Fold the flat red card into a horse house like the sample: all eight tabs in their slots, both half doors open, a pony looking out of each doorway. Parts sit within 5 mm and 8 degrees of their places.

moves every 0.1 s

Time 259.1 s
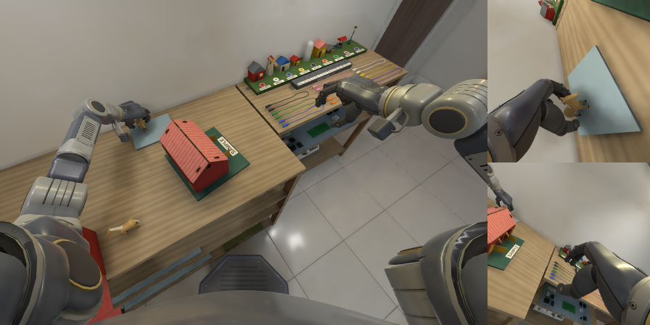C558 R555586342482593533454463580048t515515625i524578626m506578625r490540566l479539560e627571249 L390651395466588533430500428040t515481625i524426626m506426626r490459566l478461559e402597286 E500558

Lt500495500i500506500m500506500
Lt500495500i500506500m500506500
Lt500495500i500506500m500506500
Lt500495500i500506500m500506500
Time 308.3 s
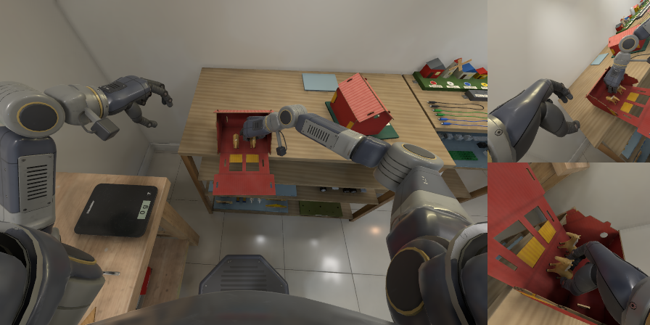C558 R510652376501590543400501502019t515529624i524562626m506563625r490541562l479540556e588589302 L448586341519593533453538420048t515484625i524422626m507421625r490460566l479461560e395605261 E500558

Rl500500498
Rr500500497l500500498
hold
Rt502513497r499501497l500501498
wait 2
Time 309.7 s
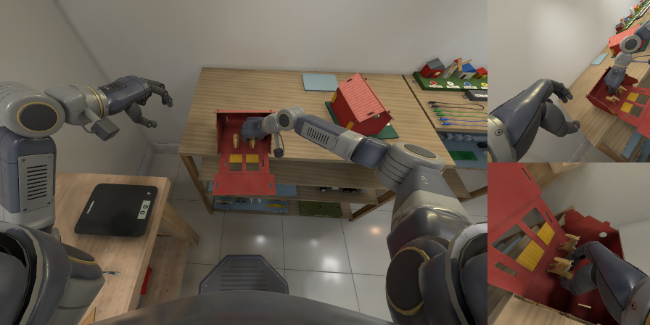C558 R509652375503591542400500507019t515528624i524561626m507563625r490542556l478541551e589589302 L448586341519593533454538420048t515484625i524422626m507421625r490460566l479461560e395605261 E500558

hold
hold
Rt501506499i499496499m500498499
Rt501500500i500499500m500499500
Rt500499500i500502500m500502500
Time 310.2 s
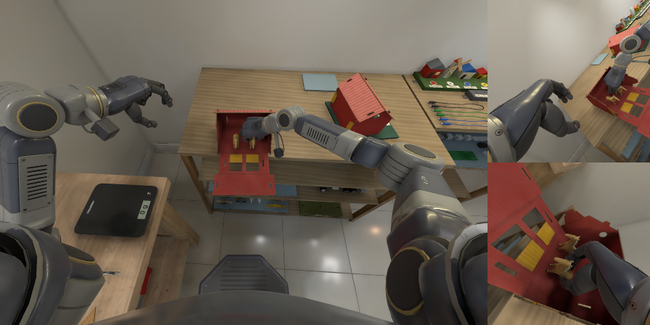C558 R509652375502591542400500507021t515527625i524562626m507563625r490542556l478541551e589589302 L448586341519593533453538420048t515484625i524422626m507421625r490460566l479461560e395605261 E500558

Rt500498500i500503500m500503500
Rt500497500i500504500m500504500
Rt500493500i500510500m500507500r500499502l500500502
Rt500492500i500511500m500509500l500499504
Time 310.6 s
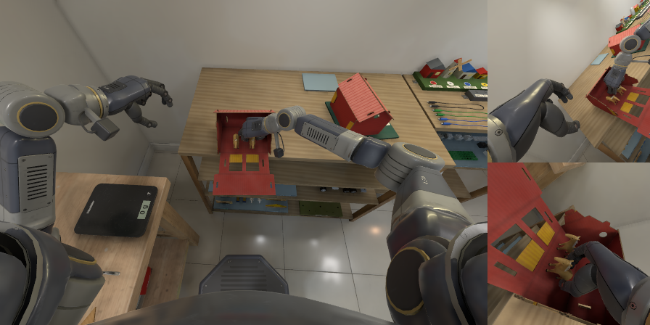C558 R509652375503591542400500507033t515522625i524570626m507570625r490541557l478541553e589589302 L448586341519593533454538420048t515484625i524422626m507421625r490460566l479461560e395605261 E500558

Rr500499506l500499503
Rt500498499r500499504l501498503
Rl501499503
Rr500500502l501499504
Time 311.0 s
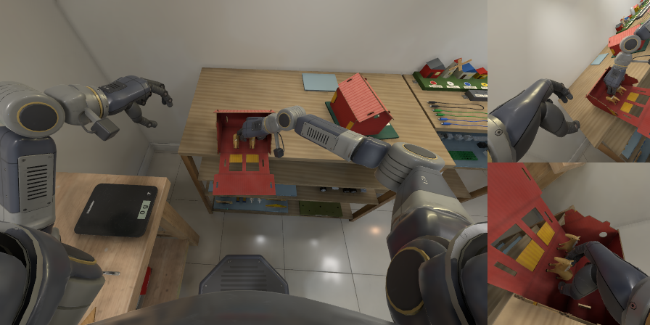C558 R509652375503591542400500507042t515518624i524575626m507575625r490540562l479539558e589589302 L448586341519593533453538420048t515484625i524422626m507421625r490460566l479461560e395605261 E500558

Rr500500502l500500502
Rm499500500r500500502l500500502
Rr500500502
Rr500500502
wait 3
R500496497
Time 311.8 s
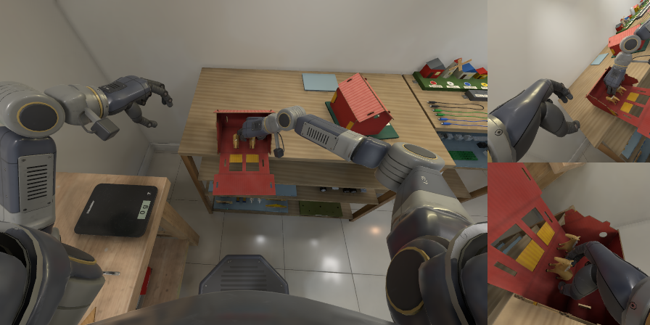C558 R509652375503591542400500507042t515518624i524575626m506575625r490540566l478539560e589589302 L448586341519593533453538420048t515484625i524422626m507421625r490460566l479461560e395605261 E500558

R500491495
R500484492
R500476488e510485501
R500471486
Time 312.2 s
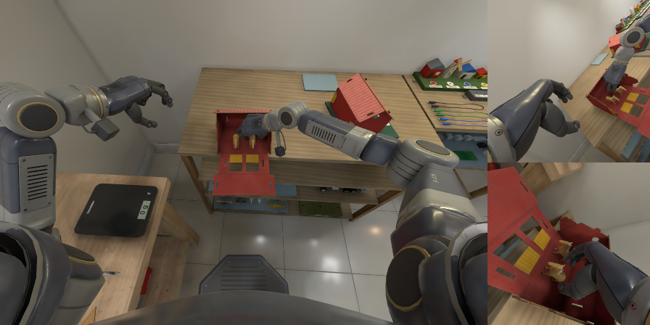C558 R509644371502590543400500506042t515518624i524575626m506575625r490540566l478539560e592585302 L448586341519593533453538420048t515484625i524422626m507421625r490460566l479461560e395605261 E500558

R500470485
R500477488
R500489494
hold
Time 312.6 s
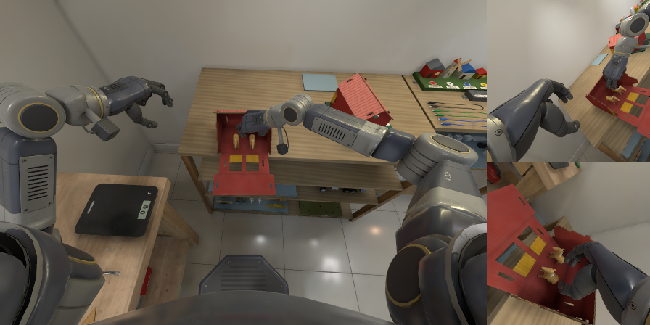C558 R509637368503590543400500507042t515518624i524575626m506575625r490540566l478539560e596581301 L448586342519593533453538420048t515484625i524422626m507421625r490460566l479461560e395605261 E500558

hold
hold
R500479489
R501460478500501501500e515480497
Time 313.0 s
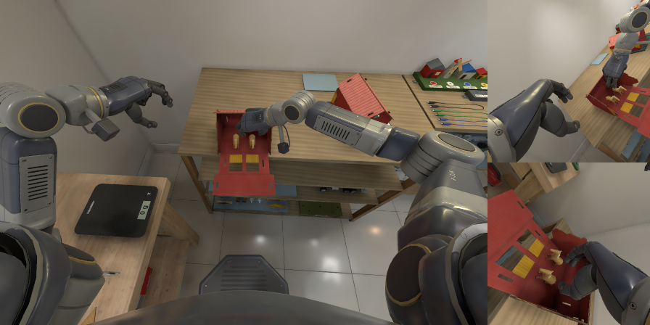C558 R509631364502591542400499507042t515518624i524575626m506575625r490540566l478539560e597579301 L448586341519593533453538420048t515484625i524422626m507421625r490460566l479461560e395605261 E500558

R506461473499505506500e522487487
R511474472497508512500e526503475
R515486475496509515500e525514468
R515495478496510516500e521521464
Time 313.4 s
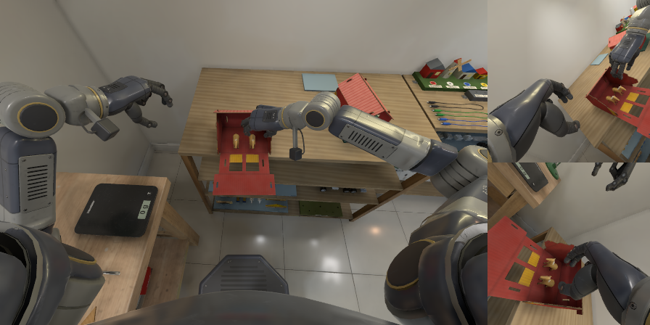C558 R513621354491592539404482519042t515518624i524575626m506575625r490540566l478539560e608578291 L448586342519593533454538420048t515484625i524422626m507421625r490460566l479461560e395605261 E500558

R515499480496510516500e518524461
R514500480496510516500
R514500480496510515500
R514500480496510515500
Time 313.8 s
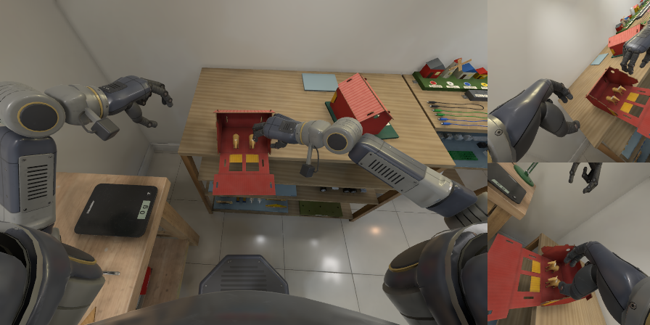C558 R519621345474590537415461535042t515518624i524575626m506575625r490540566l478539560e614589273 L448586342519593533453538420048t515484625i524422626m507421625r490460566l479461560e395605261 E500558

R515500480496510515500
R515500480496510516500
R514500480497510516500e499514452
R513500481497509514500e496511456
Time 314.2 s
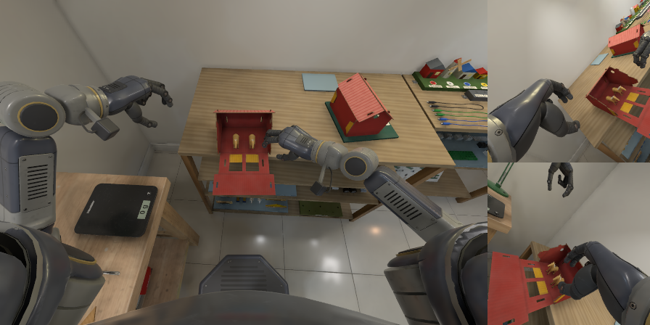C558 R525620337459583537433445550042t515518624i524575626m506575625r490540566l478539560e615598251 L448586342519593533453538420048t515484625i524422626m507421625r490460566l479461560e394605262 E500558

R508500489498505508500
R502500496
R500500499499500500500
hold
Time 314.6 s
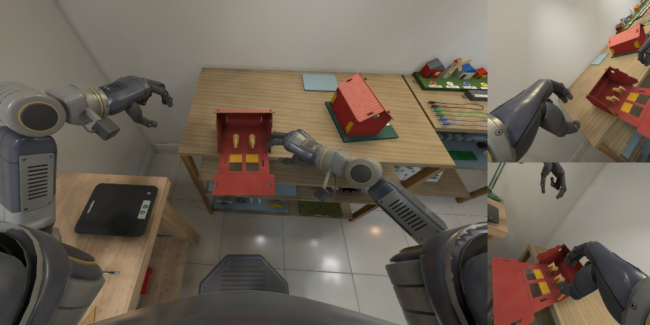C558 R526620335456582537437443553042t515518624i524575626m506575625r490540566l478539560e614600244 L448586342519593533453538420048t515484625i524422626m507421625r490460566l479461560e395605262 E500558

hold
hold
Lt516494500i500490500m500496501r500500501
Lt542472493i502468495m499482502r499500517l500501504
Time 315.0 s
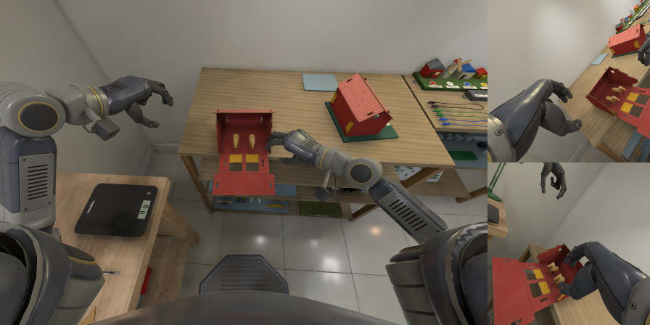C558 R526620335456582537437443553042t515518624i524575626m506575625r490540566l478539560e614600244 L448586342519593533453538420050t526481625i524415626m507418626r490460567l479461560e394605262 E500558

Lt552450477i502451484m499448494r496473548l496493529
Lt534436461i502454476m498443485r492422545l488458544
Lt501439456m498457480r494403513l478425523
Lt486460471i500487489r496428482l484432498
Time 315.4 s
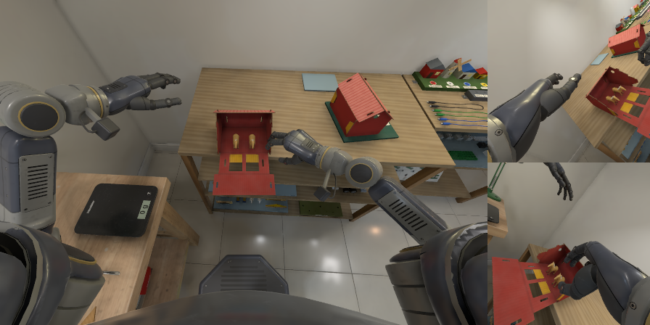C558 R526620335456582537437443553042t515518624i524575626m506575625r490540566l478539560e614600244 L448586342519593533453538420033t568407581i527363603m505356611r483373613l461403603e394605262 E500558

Lt490484488i500493493m499490491r500479488l494467488
Lt494498501i501500500m500502502r500497498l499489492
Lt494507511i502508508m500549520r502527515l501504503
Lt488514516i502522517m501597499r505577507l508539513
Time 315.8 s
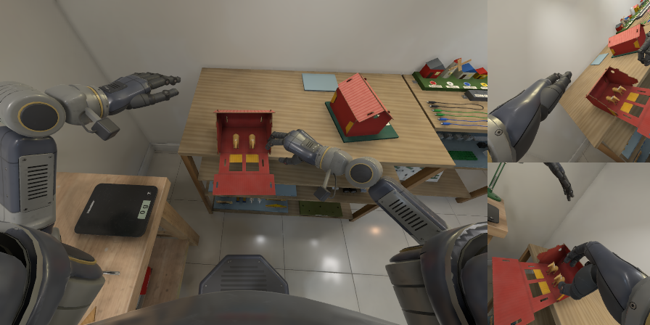C558 R526620335456582537437443553042t515518624i524575626m506575625r490540566l478539560e614600244 L448586342519593533453538420013t556403583i528365605m504386625r484381616l459389595e395605262 E500558

Lt479519515i501526518m501593456r507595466l517574493
Lt480515509m500551442r505563441l517566461
Lt487508502i500510505r502520454l518531454
Li500505502l505503473
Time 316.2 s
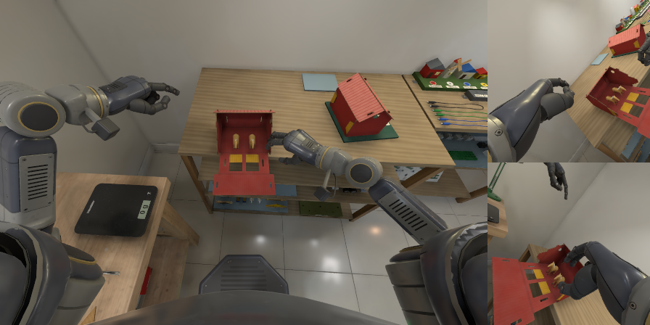C558 R526620335456582537437443553042t515518624i524575626m506575625r490540566l478539560e614600244 L448586342519593533454538420000t534420594i529388621m505460569r490463564l479464561e395605262 E500558

Lt499503501m500500494r500500496l499500490
Lt500502501r500500498
Rt500493501i500509499m500504500r500500501 Lr500499496l500500497
Rt499476501i499527496m500519499r499499512l501499505 Lt500501500r500499497
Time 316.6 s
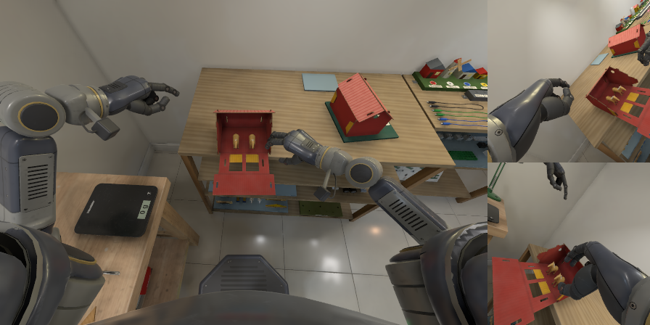C558 R526620335456582537437443553051t515514625i524581626m506578625r490540567l479539560e614600244 L448586342519593533453538420000t533422595i529390621m505460565r490463559l478463555e395605262 E500558

Rt499460493i498541488m499534494r497523541l499507529 Lt499500500
Rt498459485i497538486m498545486r495565545l494541544
Rt499471484i498525487m498532487r498588520l488577523
Rt501485488i499514491l491572496
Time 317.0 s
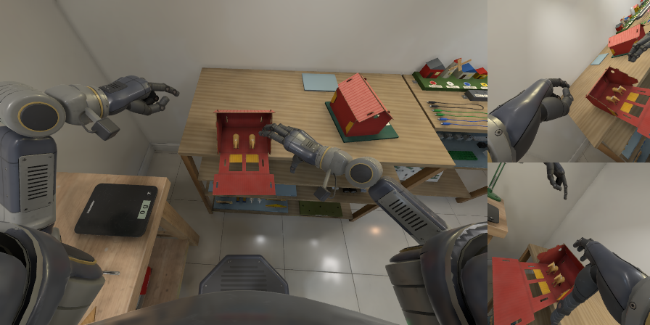C558 R526620335456582537437443553096t513468611i521626610m504625612r486615613l470598603e614600244 L448586342519593533453538420000t532422595i529390621m505460564r490462559l478463554e395605262 E500558

Rt502494493m500508494l497540482
Rr501508495l502512490
R500500500500501500500t501503503i500495504m500496504r500497504l504494505 L501501501500501500500
R497499503499506499500t500512510i500487510m500488510r500489509l503489509e495507501 L507506510499506502500
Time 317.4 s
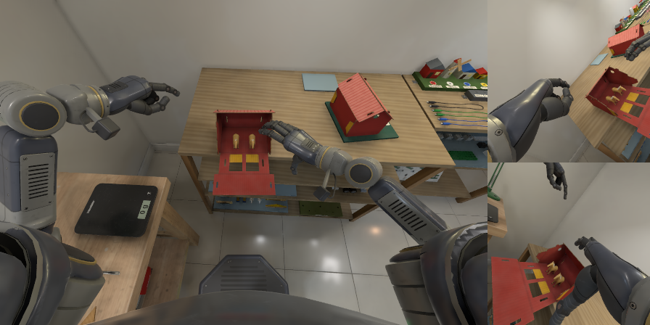C558 R526621336457582538438443554096t515466609i521627610m504627612r487627608l471616593e614600244 L448587343519593532452537421000t532422595i529390621m505460564r490462559l478463554e395605262 E500558

R495497506498512499500i500488510m500488510r500488510 L514512520497510503500
R494495509497516499500t500510507i500488509m500487509r500487509 L517516527496513504500
R495494511497518499500t500506504i500494504m500494504r500494504 L519518529496515505500e501485530
R496494512497519498500t500504502i500494503m500495502r500495503 L520518529497515505500e503484531
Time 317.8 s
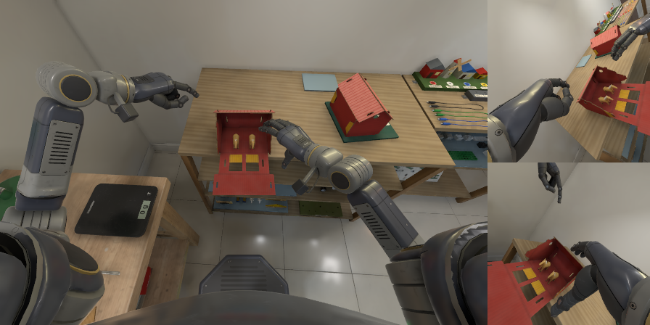C558 R523619340468585543452447570096t515479618i521613620m504613622r487614618l472609599e599615242 L456594355518596522434528431000t532422595i529390621m505460564r490462559l478463554e395600273 E500558

R496495512497519497500t500504502m500498501r500498501 L520518529497515505500
R496495511497517498500t500501501 L519517527497514504500
R496495509498515498500t500506501i500493503m500496501 L516514524497512504500
R496496508499514498500t500496498i500500501m499500500e451514505 L515513521498511504500
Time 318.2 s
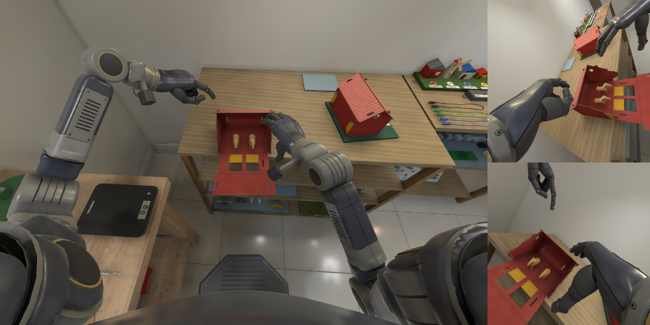C558 R522617345482587545470451582096t515484620i521608623m504609623r487612619l472609599e575627244 L464602366515598513419520445000t532422595i529390621m505460564r490462559l478463554e399593286 E500558

R497498507498513498500t500500501i500502500m500501500 L515513520498511503500
R497499506497513498500t500500501 L515513521498511503500
R496499505499513499500i500500499 L516514522498511504500
R495505499501510500500 L515517520498510503500
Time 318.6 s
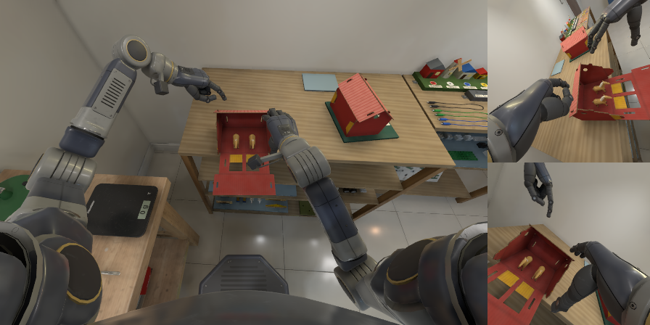C558 R521617348492589545487454588096t515483621i521610622m504611623r487612619l472609599e569629251 L470608376512599507410514459000t532422595i529390621m505460564r490462559l478463554e407588298 E500558

R494512491502507500500 L513519516498509503500
R492512486503502500500e435503445 L508516510498506502500
R495510485504498501500e422492440 L503511504500503501500
R498510486503496501500e445486454 L500509500
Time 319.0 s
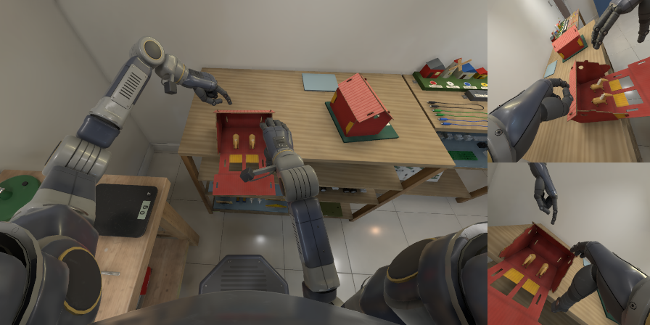C558 R518622343492587548489451586096t515483621i521610621m504611623r487612619l472609599e544629231 L473615380510599504407511466000t532422595i529390621m505460564r490462559l478463554e414586304 E500558

R499511487503495500500 L500510499
R500511488503494500500 L501510500
R501511488503494501500 L502509500
R500511485503494501500e496491477 L502507500
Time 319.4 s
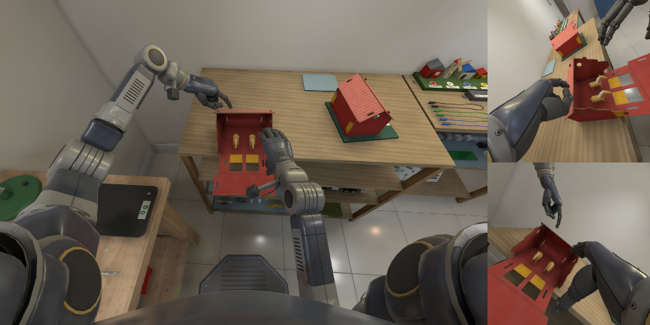C558 R518627338487585552481447583096t515483621i521610621m504611623r487612619l472609599e537624218 L473620380510599504407511466000t532422595i529390621m505460564r490462559l478463554e415588303 E500558

R498517478504491501500e500488471 L501503499500500500500
R498522473506488502500e514487467 L500500498
R499524474506489502500e525489472
R501524479506491501500e534494481
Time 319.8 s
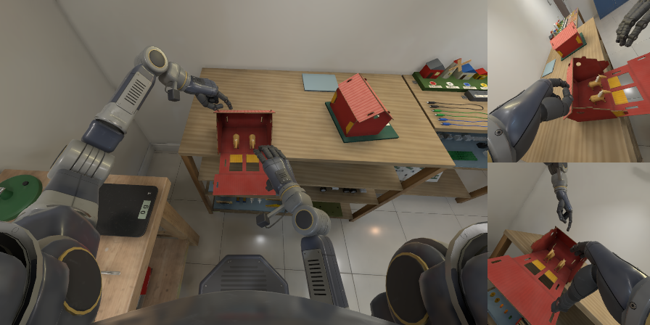C558 R516637328476580556470440574096t515483621i521610621m504611623r487612619l472609599e543618205 L473620381510599504407511466000t532422595i529390621m505460564r490462559l478463554e415588303 E500558

R500525482505491501500
R500527487503493501500
R500529493502495501500e538501505
R500531497e517503507
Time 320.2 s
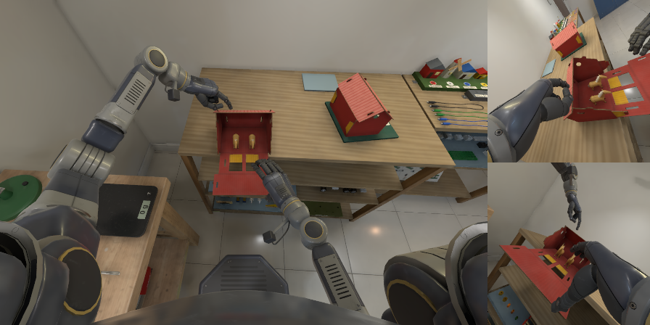C558 R516649323470577557464436568096t515483621i521610621m504611623r487612619l472609599e561618203 L473620381510599504407511466000t532422595i529390621m505460564r490462559l478463554e415588303 E500558

R500532501e495504506
R500526502e486505506
R499513501e492503504
hold
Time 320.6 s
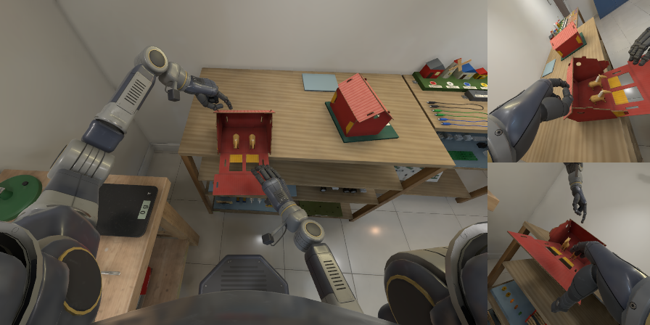C558 R516658324470577557464436568096t515483621i521610621m504611623r487612619l472609599e559619205 L473620381510599504407511466000t532422595i529390621m505460564r490462559l478463554e415588303 E500558

hold
hold
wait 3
L501500499
hold
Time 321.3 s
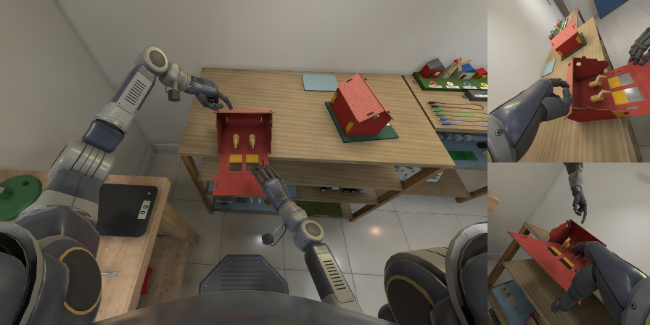C558 R516658324470577557464436568096t515483621i521610621m504611623r487612619l472609599e559619205 L474621381510599504407511466000t532422595i529390621m505460564r490462559l478463554e415588303 E500558

hold
hold
Rt500497498i500503498m500503498r500503498l500503498 L500504499
L500508499
L500509499
